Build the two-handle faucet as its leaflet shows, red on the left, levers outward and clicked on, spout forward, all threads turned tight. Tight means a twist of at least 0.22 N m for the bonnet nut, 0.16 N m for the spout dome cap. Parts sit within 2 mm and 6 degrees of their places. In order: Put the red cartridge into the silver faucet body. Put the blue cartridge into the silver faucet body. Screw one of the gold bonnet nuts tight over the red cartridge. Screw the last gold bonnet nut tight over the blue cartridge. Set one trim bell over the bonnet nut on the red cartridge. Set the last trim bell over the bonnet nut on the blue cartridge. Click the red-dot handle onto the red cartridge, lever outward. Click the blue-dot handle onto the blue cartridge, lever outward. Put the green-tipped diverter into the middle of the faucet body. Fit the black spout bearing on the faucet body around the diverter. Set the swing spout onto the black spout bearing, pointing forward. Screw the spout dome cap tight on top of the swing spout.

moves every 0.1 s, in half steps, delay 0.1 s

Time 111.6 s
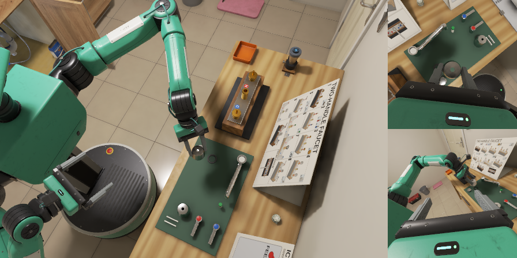C564 R418691314561536571569522431110e365738214 L489747349519587454407500463046e459690465

L552484595502468499500
L552482595500468500500
L552482595500468500500e462506543
L552482597502466499500e464500538
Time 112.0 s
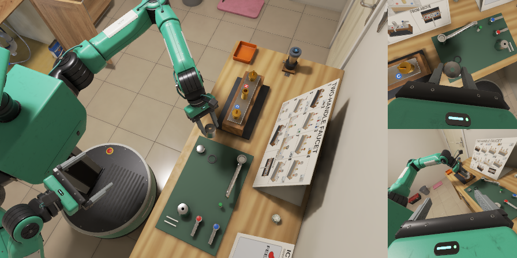C564 R418691314561536571569522431110e365738214 L501743370529587460419500441046e450693478

L552482595502466499500
L552482595500468500500
L552482595500468500500
L550482596502466499500
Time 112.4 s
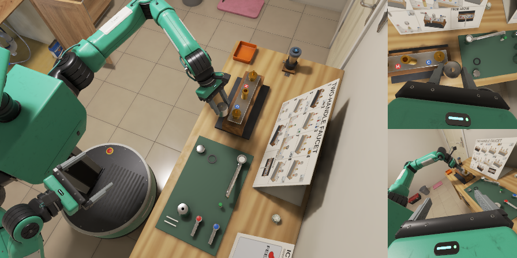C564 R418691314561536571569522431110e365738214 L513740392538587468437500422046e442694487

L550482596502466499500
L549480594500468500500e483500514
L547482595500468500500e487494509
L550480596501466497500
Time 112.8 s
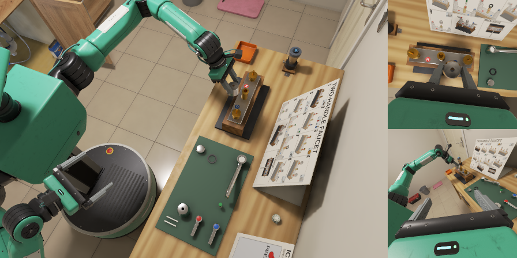C564 R418691314561536571569522431110e365738214 L525737413545587479458500409046e436696491

L548484592502468499500
L541494585500470500500
L535506572502474499500
L521516543502484499500
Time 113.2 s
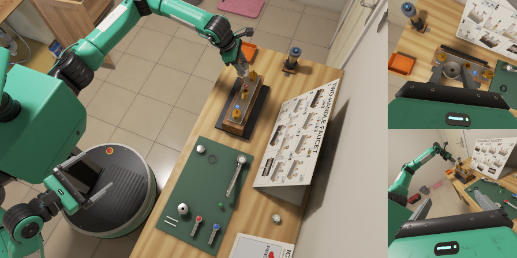C564 R418691314561536571569522431110e365738214 L536734433548587490481499402046e435696493

L508522519
L500514504
hold
hold
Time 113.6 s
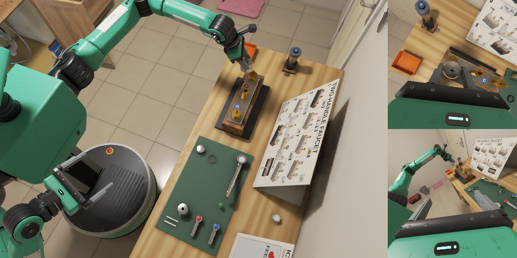C564 R418691314561536571569522431110e365738214 L540739440549587495488500401046e434697493

L497496499500498500500
hold
L505498497
L517500493
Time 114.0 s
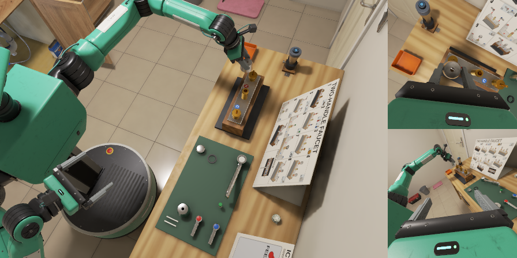C564 R418691314561536571569522431110e365738214 L540739440549587495489500401046e434697493

L527502492
L536508494
L529518495499500498500
L512528496
